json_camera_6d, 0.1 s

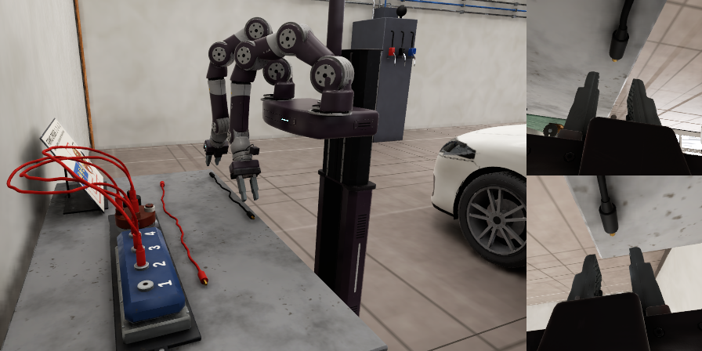R -227 -61 1697, -27 63 73, -91 10 -41, 31. L -44 71 1273, 19 94 -27, 93 -9 36, 31. Base. Camera 510, 2 -96 -29
{"right": {"position": [-0.227, -0.061, 1.697], "rotation": [0.332, 0.770, -0.545, -0.905, 0.098, -0.414], "gripper": 0.031}, "left": {"position": [-0.044, 0.071, 1.273], "rotation": [-0.313, 0.321, 0.894, 0.930, -0.087, 0.357], "gripper": 0.031}, "base": [0.000, 0.000, 0.000]}

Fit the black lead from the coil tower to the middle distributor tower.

{"right": {"position": [-0.227, -0.053, 1.700], "rotation": [0.321, 0.778, -0.540, -0.911, 0.097, -0.402], "gripper": 0.031}, "left": {"position": [-0.044, 0.080, 1.274], "rotation": [-0.318, 0.319, 0.893, 0.928, -0.086, 0.362], "gripper": 0.031}, "base": [0.000, 0.000, 0.000]}
